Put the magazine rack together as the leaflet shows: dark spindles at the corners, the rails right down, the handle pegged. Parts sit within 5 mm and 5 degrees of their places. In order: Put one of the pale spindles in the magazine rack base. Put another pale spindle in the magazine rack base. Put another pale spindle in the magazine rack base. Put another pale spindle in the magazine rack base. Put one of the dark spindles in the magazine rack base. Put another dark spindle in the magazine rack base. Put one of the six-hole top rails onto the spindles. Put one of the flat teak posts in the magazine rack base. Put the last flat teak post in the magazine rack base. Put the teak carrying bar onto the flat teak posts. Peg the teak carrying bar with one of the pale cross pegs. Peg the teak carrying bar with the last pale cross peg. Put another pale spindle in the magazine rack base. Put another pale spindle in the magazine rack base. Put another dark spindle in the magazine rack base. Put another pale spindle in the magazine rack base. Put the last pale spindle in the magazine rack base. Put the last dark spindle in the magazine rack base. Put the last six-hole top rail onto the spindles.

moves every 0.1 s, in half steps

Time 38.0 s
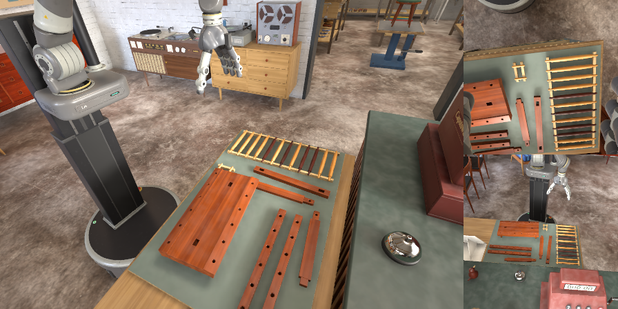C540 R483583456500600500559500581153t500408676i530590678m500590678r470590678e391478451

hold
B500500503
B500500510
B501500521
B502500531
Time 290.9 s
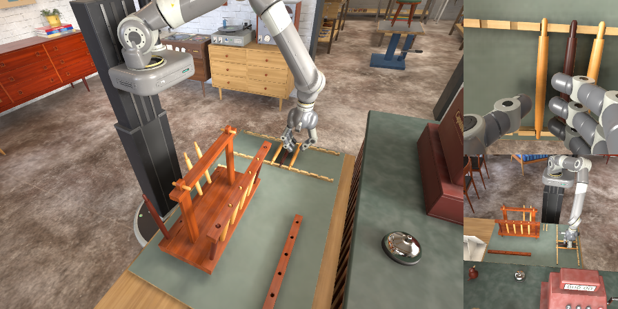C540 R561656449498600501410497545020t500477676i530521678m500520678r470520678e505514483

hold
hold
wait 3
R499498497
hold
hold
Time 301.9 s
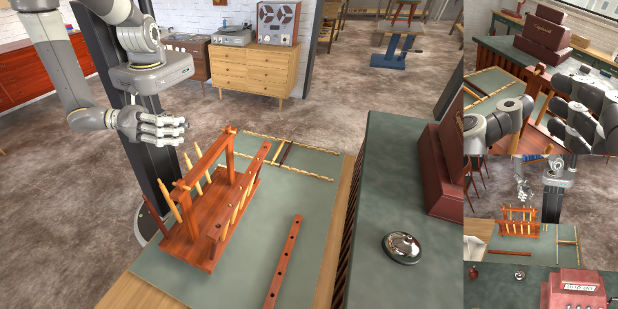C540 R460593398598519498503473404017t500479675i530520678m500519678r470520678e398485408

R579460550494474528500
R581470551495476528500
R584480550495478530500
R586490550492480531500
R586500550490482531500
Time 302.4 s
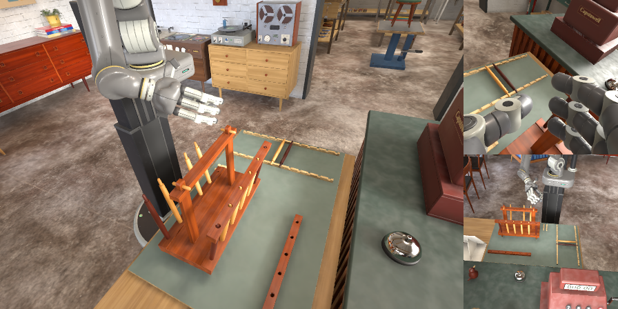C540 R483588412587546516532473409019t500478676i530521678m500520678r470520678e421464432

R585510552490482531500
R583520552488482530500
R583530552488484532500
R581538551488484532500
R579544550486484531500
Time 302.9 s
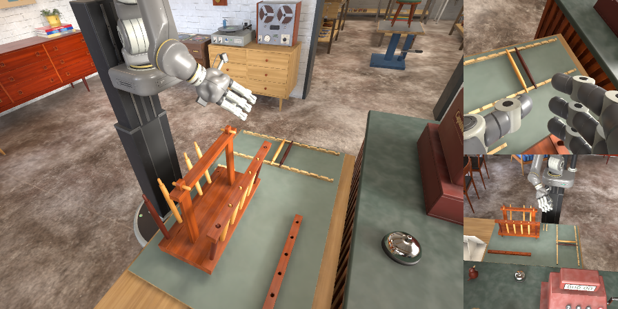C540 R506597427566571524554477419019t500478676i530521678m500520678r470520678e435459447

R576552549484484530500
R571558549482484530500
R567564549482486530500
R565568549482486530500
R560570545483484528500
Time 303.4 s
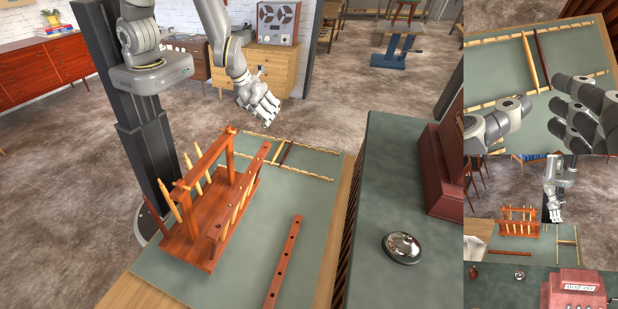C540 R525616441539590519572483432019t500478676i530521678m500520678r470520678e455465450

R554572543481484527500e597544533
R549572540481484527500e596550546
R547574540482484525500e596556561
R543580538482482525500e597566570
R541588537482482525500e595578576
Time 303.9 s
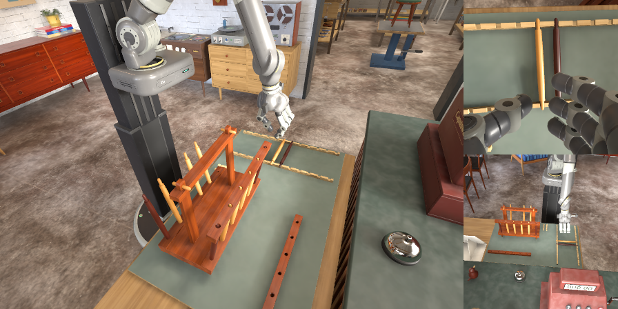C540 R538637452513599508585493448019t500478676i530521678m500520678r470520678e482480464

R534592535483486521500e586584576
R525588529485488516500
R514568518490492509500
R505546508496496505500
R499522502
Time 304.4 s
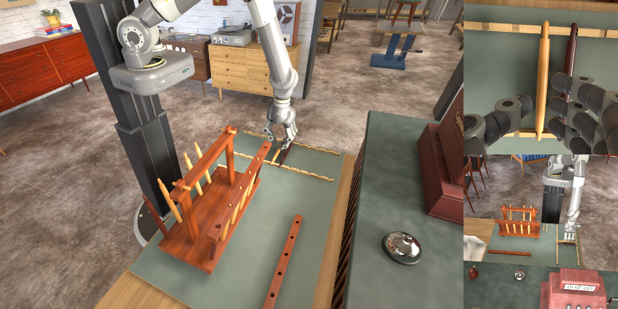C540 R543656457501600500590499456019t500478676i530521678m500520678r470520678e499500478

R498506499
hold
R498500499
hold
R501510498
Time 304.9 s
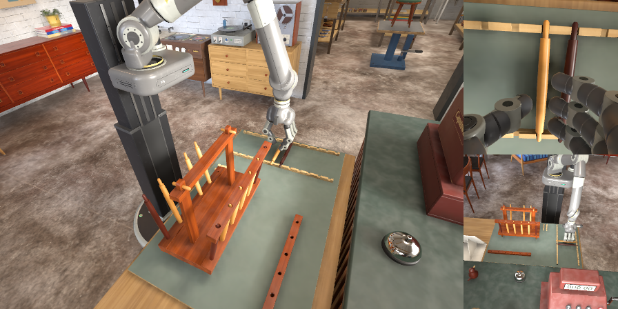C540 R543656457502600500590498456019t500478676i530521678m500520678r470520678e499500478

R501522498498500499500
R499534497
R500540500
R500536500
R501524498t500502500i500498500m500498500r500498500
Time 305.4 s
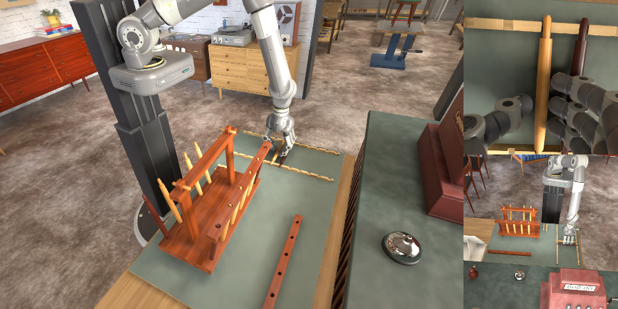C540 R543666457501600499590498456019t500478676i530520678m500519678r470520678e503507477

R498512499t500504500i500495500m500496500r500496500
R500508500m500497501r500497501
Rt500504500i500501500m500502500r500496500
Rt500502499i500499500m500501500r500501500
Rt500513495i500494498m500494498r500495498
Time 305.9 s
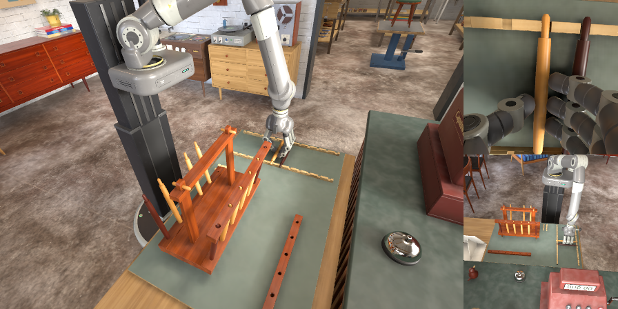C540 R543666457502600499590497456013t500481676i530517678m500517677r470517678e503508476

R500504500t500522489i500488495m500488496r500489495
Rt500527486i500485494m500486494r500486494
Rt500526487m500486495
hold
R500502500
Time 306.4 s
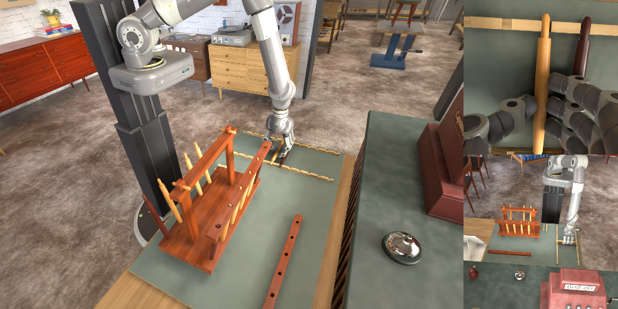C540 R543666457502600499590497456009t500483675i530515677m500515677r470515677e503508476

R500490500
R500474500
R500446496503504499500
R498420489504510495500
R495404479509516488500
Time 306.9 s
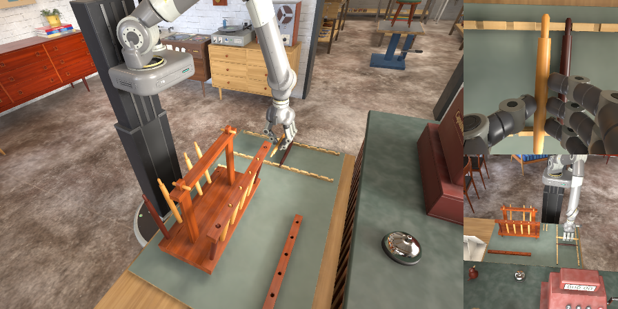C540 R543652455506600501587496451010t500483675i530515677m500516677r470515677e498499475

R489400474515524484500
R482406469517528483500
R478414468517526483500
R474418468518526481500e417436442
R467420468519526479500e415440458
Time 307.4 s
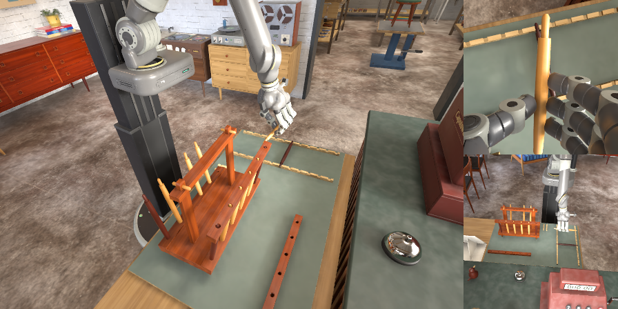C540 R538627447525596512570491429010t500483675i530515677m500516677r470515677e477477458

R460422465519526479500e412446466
R452424462521526480500e407450468
R447424460521524478500e404454471
R439426457521524478500e405460480
R431430456521524478500
